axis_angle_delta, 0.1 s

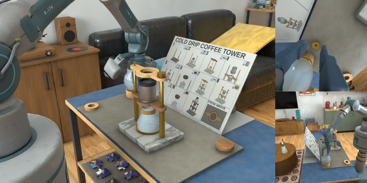R 601 337 62, -1 0 -100, -96 -28 1, 41. Base. Camera 44 -644 542, 45 80 -39, 86 -50 -4

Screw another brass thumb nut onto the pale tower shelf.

position: -0.1 0.1 -0.8; rotation: 0.06 -0.12 0.99 3.8
base: 0.0 0.0 0.0
